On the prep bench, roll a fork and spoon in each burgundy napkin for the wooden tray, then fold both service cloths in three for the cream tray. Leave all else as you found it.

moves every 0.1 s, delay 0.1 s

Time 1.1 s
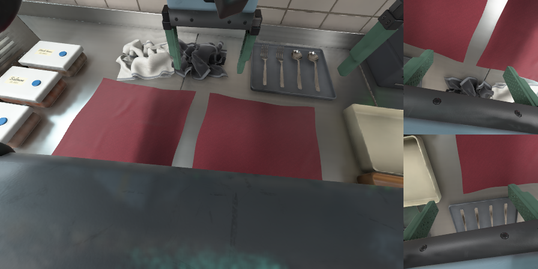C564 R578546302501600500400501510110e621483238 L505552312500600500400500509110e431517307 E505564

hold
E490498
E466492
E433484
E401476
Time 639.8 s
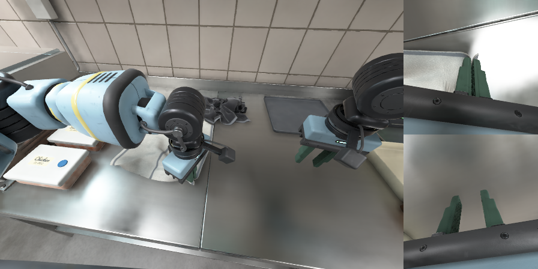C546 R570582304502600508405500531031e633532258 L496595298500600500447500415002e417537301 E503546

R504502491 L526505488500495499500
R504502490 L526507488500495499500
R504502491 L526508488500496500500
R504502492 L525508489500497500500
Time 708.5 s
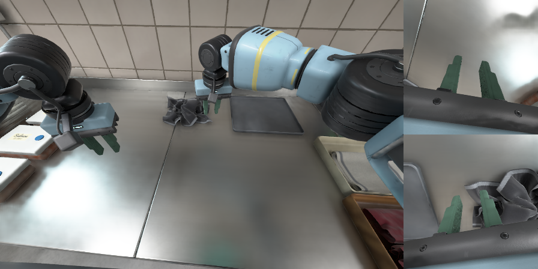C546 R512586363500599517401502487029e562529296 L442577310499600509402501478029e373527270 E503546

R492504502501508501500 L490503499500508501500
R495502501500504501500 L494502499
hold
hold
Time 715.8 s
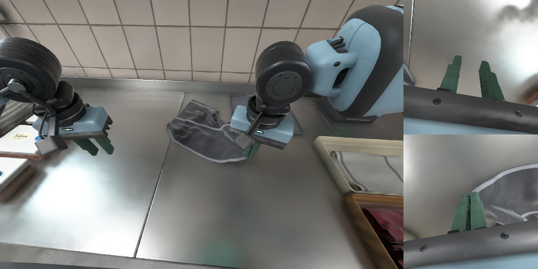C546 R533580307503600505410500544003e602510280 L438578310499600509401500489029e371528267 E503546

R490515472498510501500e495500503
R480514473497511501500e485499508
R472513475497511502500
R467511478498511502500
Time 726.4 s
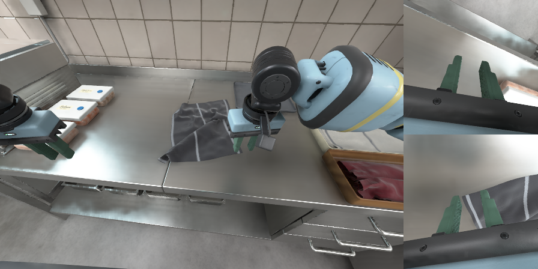C546 R532583317500600509401501489031e604541287 L416578307499600509400500491029e360536248 E503546

R498506508500498500500 L543508511500502500500e519488536
R498507509 L545509511500502499500
R499507509500498500500 L547508512500502499500
R499507509500498501500 L548508512500503500500
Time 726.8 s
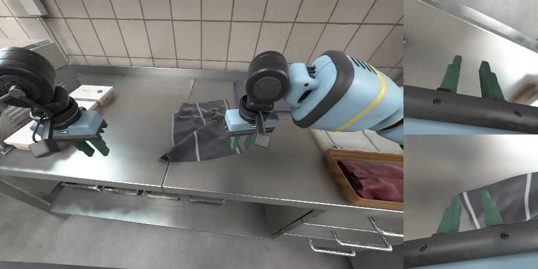C546 R531586321500600509401501486031e602542288 L435582312500600508400500494029e368531264 E503546

R499507509500498501500 L547509512
R499507509500498500500 L546509512501502499500e532495532
R498506509 L544508511500503499500
R498506508500498500500 L540507510
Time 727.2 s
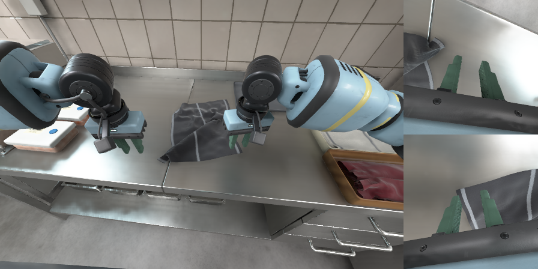C546 R530589325499600508401500483031e601544288 L456586317500600509400500498029e383529281 E503546

R499506507 L537507509500502500500
R499505506501499500500 L532506508
R499504505501499500500 L526504506501501499500
L514502504
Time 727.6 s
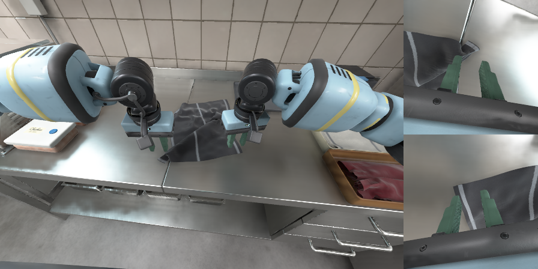C546 R530591328499600509402500481031e599545289 L471589320499600508400499500029e397529291 E503546

L504501501
hold
hold
hold
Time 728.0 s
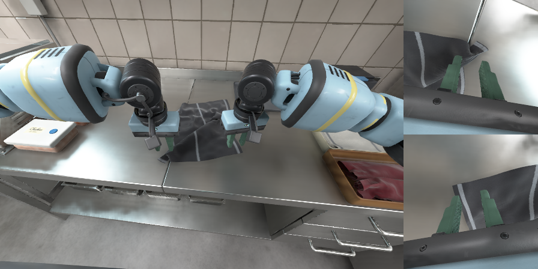C546 R530592328499600509402500480031e599546289 L474589321500600509400500501029e400530293 E503546

hold
L500500501
hold
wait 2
R500503501 L496504498499506500500
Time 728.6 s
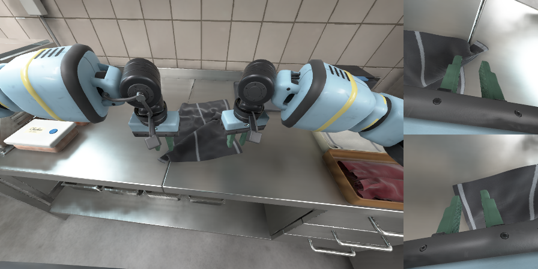C546 R530592328499600509402500480031e599546289 L474589321500600509400500501029e400530293 E503546

R500507501 L493509496499512500496
R500510500 L491513495500515500500e490504495
R501511500500499500500 L492515494500517501497
R501512501 L494514496499518501500
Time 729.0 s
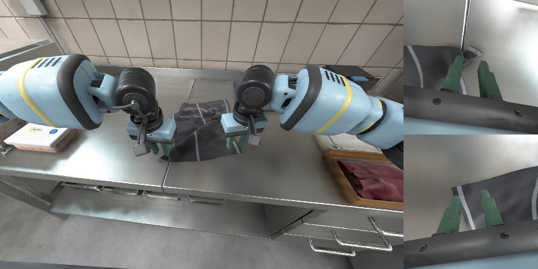C546 R530595328498600509402500480031e599547289 L471593320502600508402500519022e397532292 E503546

R501513501 L496515497499517500500
R501512501 L498514499499511500500
R501511501500499500500 L499513500
R501509501 L500511501500500500500
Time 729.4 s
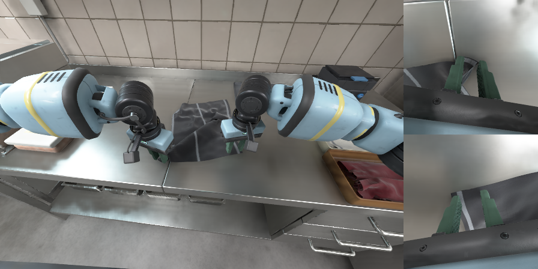C546 R530600329498600509402500479031e600550289 L469599318503600506408500538022e395535291 E503546

R501507500 L500509501
R500504500
L500501501
R500501500500500500497
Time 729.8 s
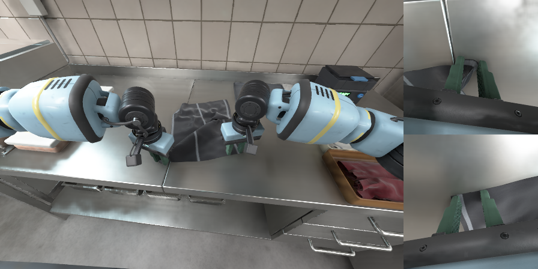C546 R531603329498600509402500479031e600552289 L469603319503600506408500538022e395537292 E503546

R500501500500500500509
hold
hold
R500502500 L500502500
R500503500
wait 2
R499503500499500500496 L501502500500500500497
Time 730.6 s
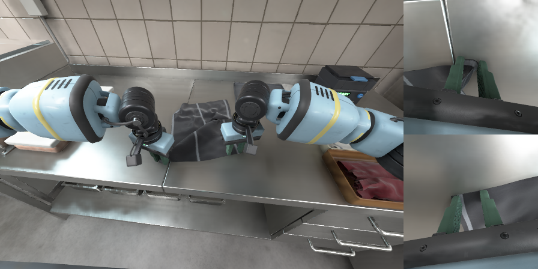C546 R531603329499600509402500479030e600552289 L469603319503600506408500538022e395537292 E503546

R498503500499500500490 L501502500500500500494
R498503500 L501502500
R498503499500500501497 L501502500500500500496
R497503499
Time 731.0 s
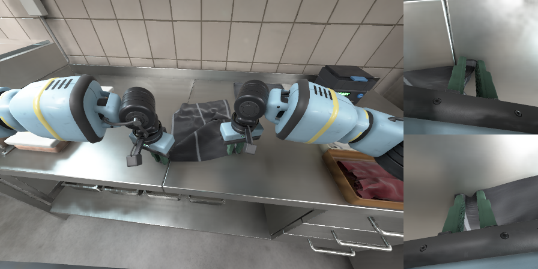C546 R530603329499600508402500479020e599552289 L470603319503600506408500539016e395537292 E503546

R497503499500500500496 L501502499500500500497
R497503499 L502502499
R497503499500500500496 L502502499500500500496
hold
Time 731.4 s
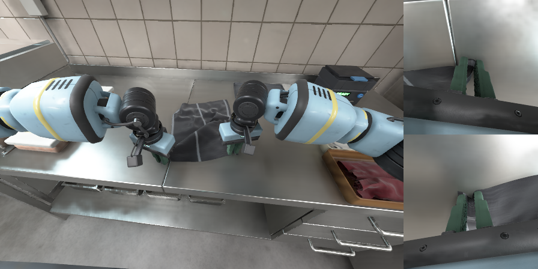C546 R529603329498600509402500479013e599552289 L470603319503600507408500539012e396537292 E503546

R498503500500500500497 L501503499499500500497
R497503500
R497503499 L501503499
R497503499 L502503499
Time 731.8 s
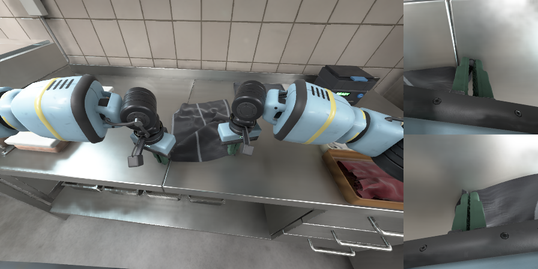C546 R528603329498600509402500479002e598552290 L471603319503600506408500539008e396537292 E503546

hold
R499503500
R499503500
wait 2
R500496499500501500500e502494500 L501496501501496500500
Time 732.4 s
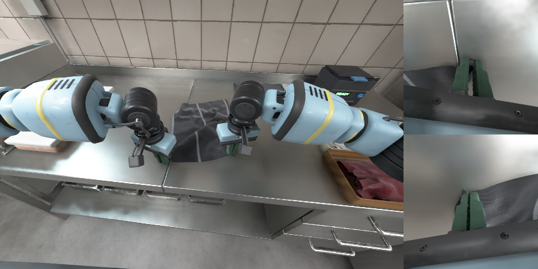C546 R528603328498600509402500479002e597552290 L471603319503600506408500539008e396537292 E503546

R501489498500502500500 L502489502501492500500
R503480497501504501500 L502481502501489499500
R504474495501505501495 L502474503501488499495e502484499
R504468494500505500500 L502468503501487500500e504481500
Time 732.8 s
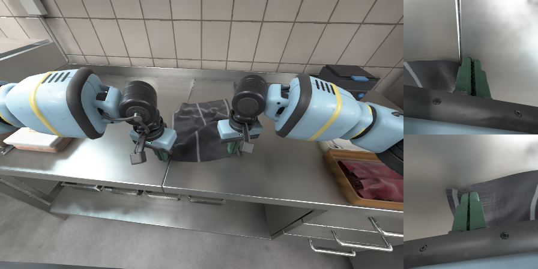C546 R528598327498600510402500482002e599548289 L471598319503600508404500529003e396535292 E503546

R504465494499506499500e500489500 L503465504500487500500e506481499
R506463494499506500500e502481499 L502463504500488500500e505480499
R507463493499506500500e504476497 L500462503500488500500e504481497
R507463494499506500500 L500463502500490500500e504481497
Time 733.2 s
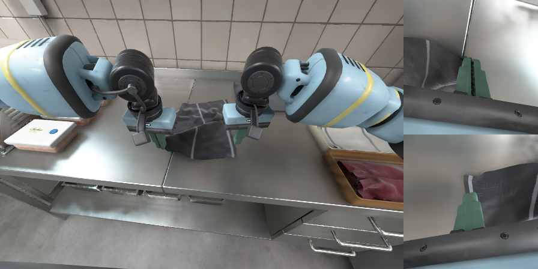C546 R530583325499600509400500491000e600542289 L472583321501600509400500510003e398526291 E503546

R506471494499504499500 L500471501499492500500
R503483497 L500483501
R501495499500501500500
L500500501
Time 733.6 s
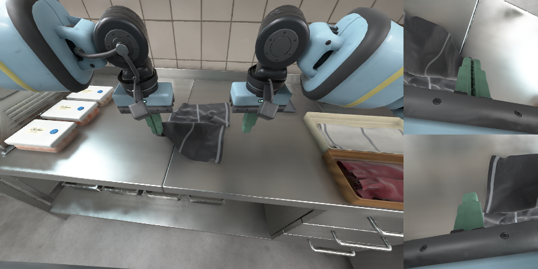C546 R533570323500600509400500497000e601534288 L472570321500600508400500498003e399521291 E503546

hold
hold
hold
R499501500 L500500500500499500500
hold
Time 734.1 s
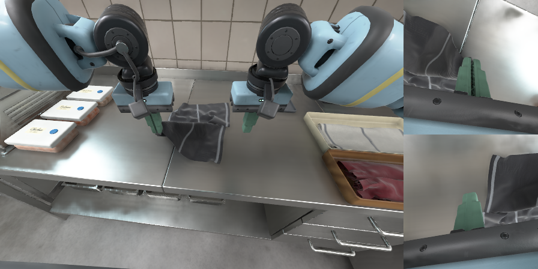C546 R533570323500600509400500498000e601534288 L472570322500600508400500498003e400520291 E503546

hold
hold
R495506500500501500510 L499502500
R489512499500503500500 L497505500500501500500
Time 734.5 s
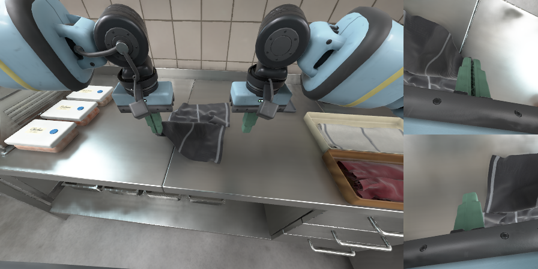C546 R532571323500600509400500498000e601535288 L472570322500600508400500497003e400520291 E503546

R486516499500504500500 L495506500
R484518499500504500506 L495507500
R482520498500505500500 L495508499
R481522498500506500507 L495508499500501500500
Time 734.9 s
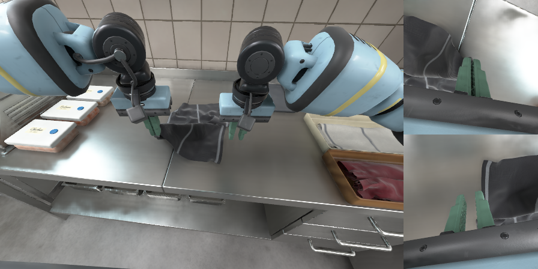C546 R526578322501600509400500504016e597538290 L471573321500600508400500498003e398522290 E503546

R480522498500506500500 L494508500
R481522499500505501505 L494508500500501500500
R482520499500505501500 L495507499
R483519498500505500504 L495507499
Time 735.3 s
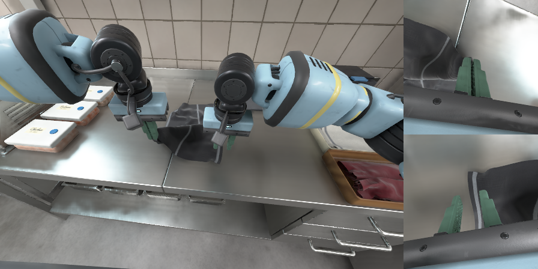C546 R517588321501600509401500513028e590543293 L468577321500600508400500500003e396524289 E503546

R485516498500504500500 L495506500500501500500
R488513499500503500500e489504503 L496505500
R494508500e496500501
hold
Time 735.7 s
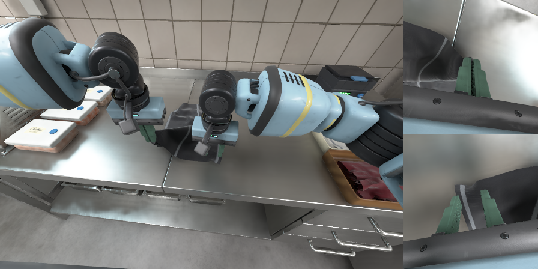C546 R512594321502600509402500518032e584546295 L466579321501600508400500501003e394526289 E503546

hold
hold
hold
R499505500
R499510500
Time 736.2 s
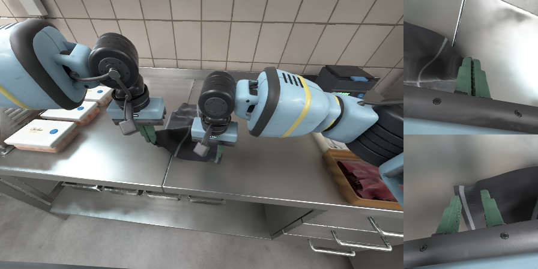C546 R511595321502600509402500518032e584546295 L466579321500600508400500501003e394526289 E503546

R499514501
R498515501
R498514500
R499511500
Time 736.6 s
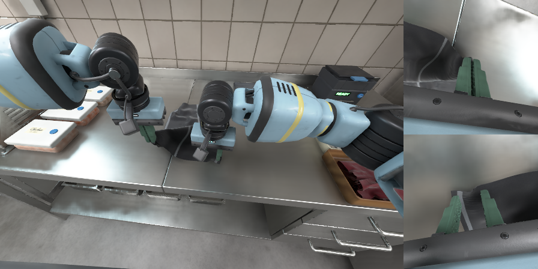C546 R511600321502600509402500518032e583549295 L466579321500600508400500501003e394526289 E503546

R500506501
hold
R500502500
hold
hold
R500503500
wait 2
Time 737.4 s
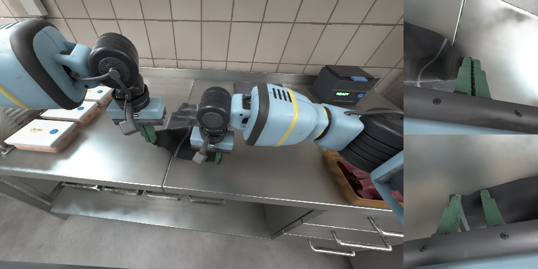C546 R510603321502600509402500518032e583550295 L466579321500600508400500501003e394526289 E503546

R499503500500501501495
R498503501500501501490
R498503501499500500500
R498503500499500500496
R498503500500500500500
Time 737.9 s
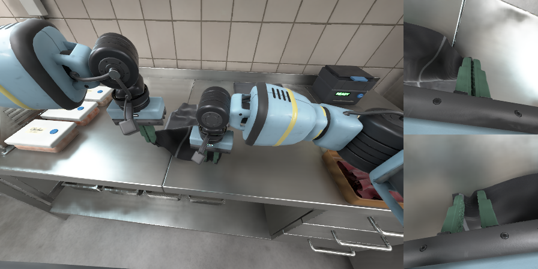C546 R510603322502600508402500519022e582551295 L466579321500600508400500501003e394526289 E503546

R497503500500500500495
hold
R498503500500500500496
R497503501
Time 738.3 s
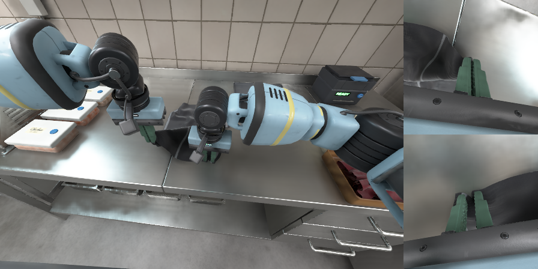C546 R509603322502600508402500519014e581551295 L466579321500600508400500501003e394526289 E503546

R497503501500499500497
R498503500
R498503500500500501495
R498503500
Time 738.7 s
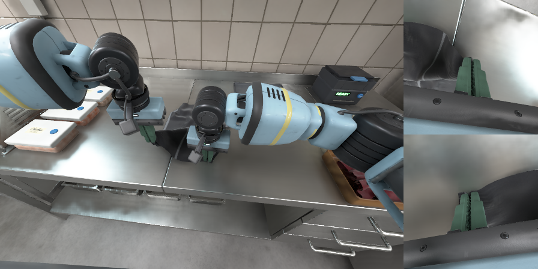C546 R508603322502600508402501518004e580551295 L466579321500600508400500501003e394526289 E503546

R498503500
hold
hold
hold
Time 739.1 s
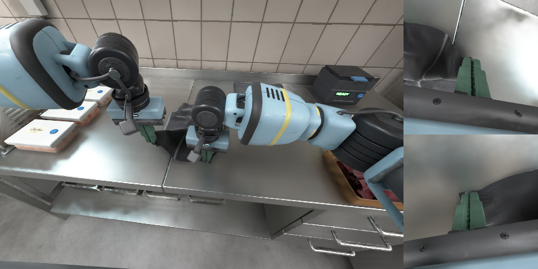C546 R507603322501600509402500518002e580551295 L466579321500600508400500501003e394526289 E503546

R504492500500499500500 L502496501
R508480500500498500500 L505492501
R512469500500496500500 L507488500500501500500
R514464498500495499500e511477498 L507487500
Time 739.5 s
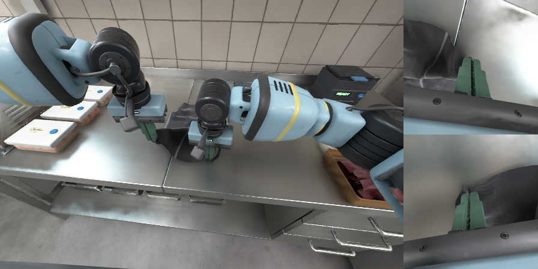C546 R509597322501600509401500516002e582549295 L468577321500600508400500501003e395525289 E503546

R516460498500496499500 L507486501500501500500
R518458498500496500500 L508485501
R519460497500496500500 L509485501500501500500
R519462496500496499500 L508486500e508490501
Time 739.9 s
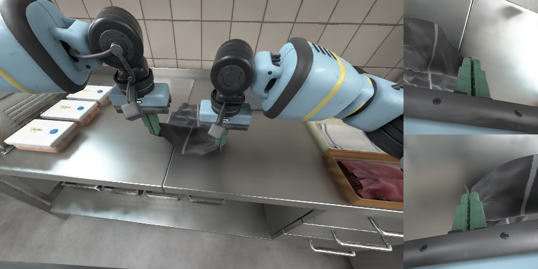C546 R516581321501600509401500510002e588539294 L471571321501600508400500503003e398522290 E503546

R516467497500497499500e513472492 L506489500500501500500
R513474497499497500500e512473492 L505491501500501500500
R507485498 L503495500
R503496500 L501499500
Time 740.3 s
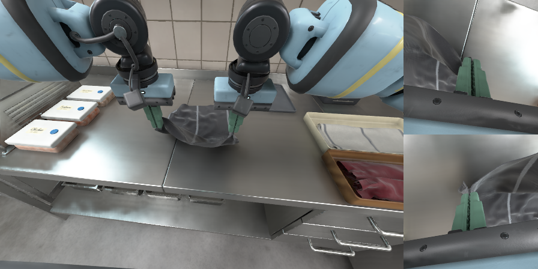C546 R523566320500600509400500505002e594529291 L474566322500600509400500504003e401519291 E503546

hold
hold
hold
hold
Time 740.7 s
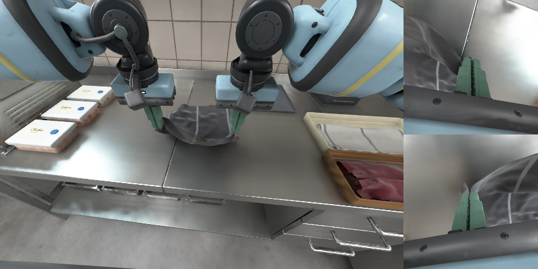C546 R524566320500600508400500505002e594529290 L474566322500600508400500504003e401518291 E503546

hold
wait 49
R501491500 L501491501e502501500
R503481500e500483495 L502481501500501500500e504495499
R504474500500501499500e501476493 L502474501
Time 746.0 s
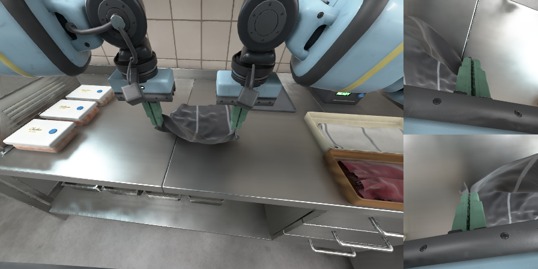C546 R524563319500600508400500505002e594527290 L474563322501600508400500504003e401517290 E503546

R505470500e500474492 L502469501
R505470500500501500500e500472490 L502469501500501500500
R505465501 L503466502
R505463500e496478492 L503463501
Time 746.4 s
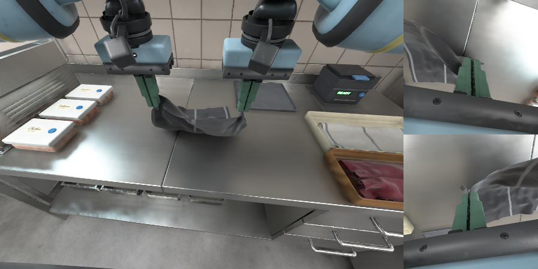C546 R526548319500600509400500506002e594515286 L475548322501600509400500506003e404511289 E503546

R505462500e496473488 L503462501
R505461500e494473488 L504461501
R505460500 L503460500
R505461500 L503461500
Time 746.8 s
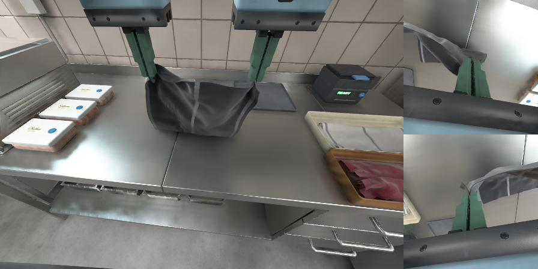C546 R528531319500600508400500506002e592504281 L477530323501600509400500506003e410504288 E503546

R505462500501500499500 L503462500
R504463500 L503463500
R504464500e488482491 L503464500
R503468500e488479488 L503468500501501500500e517482491
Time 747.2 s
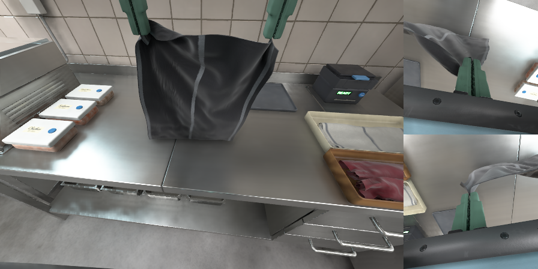C546 R530514319501600509400500506002e587497278 L478513323501600509400500506003e417496285 E503546

R503471500501500500500e488477485 L502471500e515479487
R502474500e489479484 L502474500e514480485
R502478500e489482486 L502479500501499500500e513482487
R501488500e494490492 L501488500e507490492
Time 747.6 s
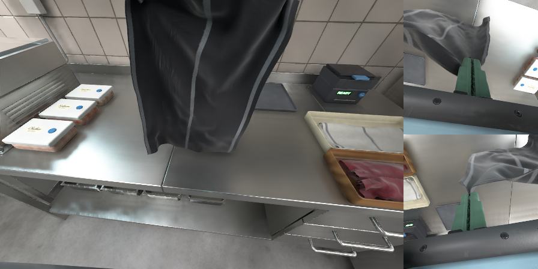C546 R531501319500600510400500506002e582487272 L479501323501600510400500506003e424488280 E503546

L500496500501500500500
hold
hold
hold
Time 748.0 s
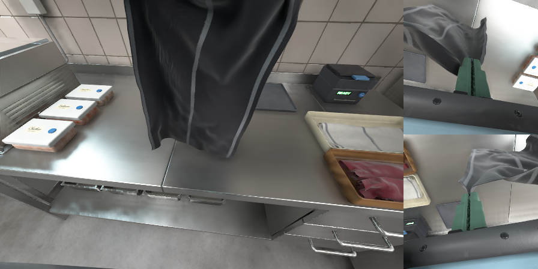C546 R532499319500599510400500506002e580485270 L479499323501599511400500506003e426485278 E503546

R500500500
hold
hold
hold
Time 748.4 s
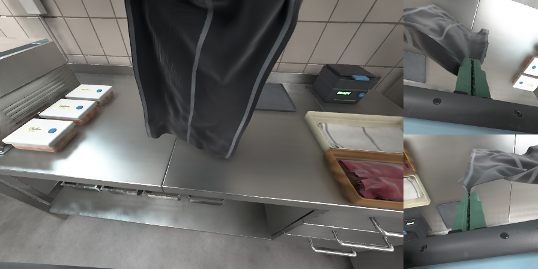C546 R532499319500599510400500506002e580485270 L479499323501599511400500506003e425485278 E503546

hold
hold
hold
hold
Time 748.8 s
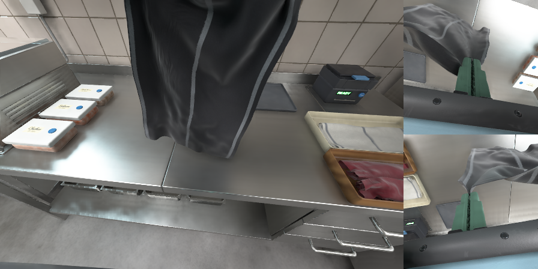C546 R532499319500599510400500506002e580485270 L479499323501599511400500506003e425485278 E503546

hold
hold
hold
hold
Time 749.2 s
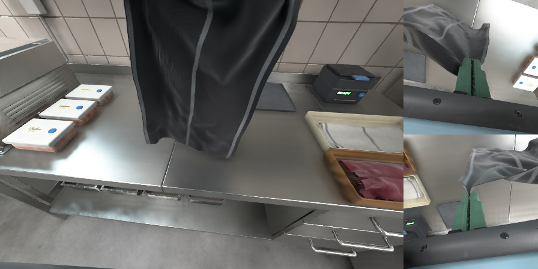C546 R532499319500599510400500506002e580485270 L479499323501599511400500506003e425485278 E503546

hold
hold
hold
hold
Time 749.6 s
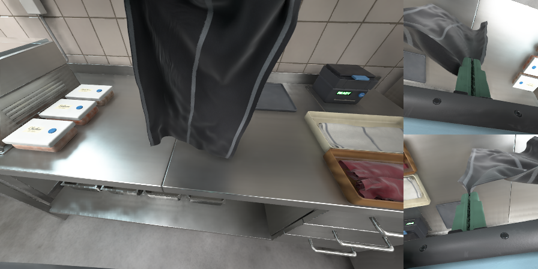C546 R532499319500599510400500506002e580485270 L479499323501599511400500506003e425485278 E503546

hold
hold
hold
hold
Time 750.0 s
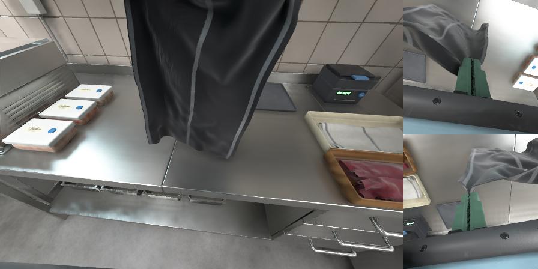C546 R532499319500599510400500506002e580485270 L479499323501599511400500506003e425485278 E503546

hold
hold
hold
hold
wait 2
